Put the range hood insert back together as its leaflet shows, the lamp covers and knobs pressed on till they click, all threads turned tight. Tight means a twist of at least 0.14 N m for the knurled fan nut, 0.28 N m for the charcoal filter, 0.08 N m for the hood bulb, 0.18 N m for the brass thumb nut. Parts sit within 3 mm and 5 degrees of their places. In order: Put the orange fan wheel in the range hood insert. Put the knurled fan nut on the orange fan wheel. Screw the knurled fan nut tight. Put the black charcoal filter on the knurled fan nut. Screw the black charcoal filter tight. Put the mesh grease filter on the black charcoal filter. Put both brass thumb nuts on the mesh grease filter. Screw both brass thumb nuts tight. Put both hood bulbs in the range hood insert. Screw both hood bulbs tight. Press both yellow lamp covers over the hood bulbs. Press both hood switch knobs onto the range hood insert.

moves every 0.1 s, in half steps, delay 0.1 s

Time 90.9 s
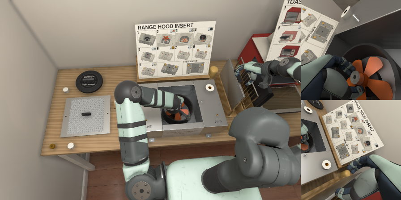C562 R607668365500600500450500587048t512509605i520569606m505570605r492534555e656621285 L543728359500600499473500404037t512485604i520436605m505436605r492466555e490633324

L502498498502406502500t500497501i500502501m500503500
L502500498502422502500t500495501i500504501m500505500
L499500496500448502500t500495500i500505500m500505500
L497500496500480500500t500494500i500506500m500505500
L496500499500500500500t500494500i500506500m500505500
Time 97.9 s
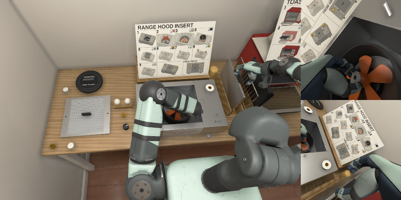C562 R607668366500600500450500587048t512509605i520569606m505570605r492534555e656621285 L542728359499600500500500400020t513477604i520443605m505445605r492466553e499631323

L497498496500598498500t500491498i499505499m500506498r500500498e397490490
L499498496500600500500t500490497i499506498m500507497r500500498e421488484
L499496496500602500500t500488496i499507498m500508497r500500498
L499496496500608498500t500486496i499508498m500509497r500500498
L497498496499610496500r500500498
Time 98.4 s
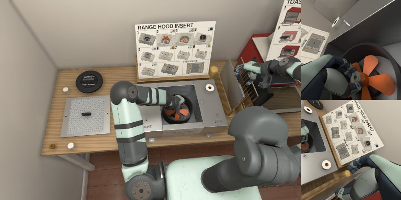C562 R607668366500600500450500587048t512509605i520569606m505570605r492534555e656621285 L542728360499600500421499439020t514477604i520442605m505445605r492466550e477631321

L499498496500612498500r500500498
L499498494500612500500t497487496i499509498r500499498
L501498492500612500500
L500498490498612500500t493487496i500511497m500506497
L498500488498614500500
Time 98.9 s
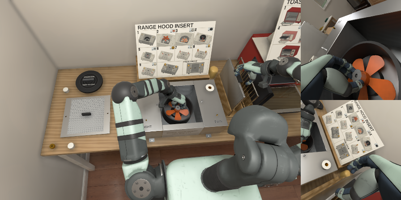C562 R607668366500600500450500587048t512509605i520569606m505570605r492534555e656621285 L543728361501600502405500532017t514475604i519440606m505450604r492465548e484638325

L496500486498614502500t497487496i500514497r500499499
L494498485498612502500
L492498485497610505500t502492498i499515497m501498501
L488500488499606504500t503490497i500512497
L486502490499590504500t503488496i499517495
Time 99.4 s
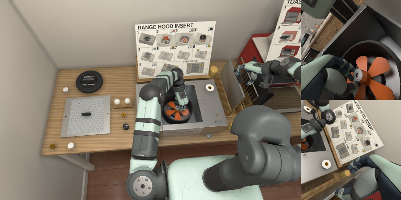C562 R608668365500600500450500587048t512509605i520569606m505570605r492534555e656621285 L545728360502600501475500597010t509471603i520442606m505456601r492464547e507648329

L485502494499566504500t504489497i498517495m501496503
L483502495499536504500i499514496m501494504
Lt503488497i500513497m500498502
Lt502488496
Lm500498501
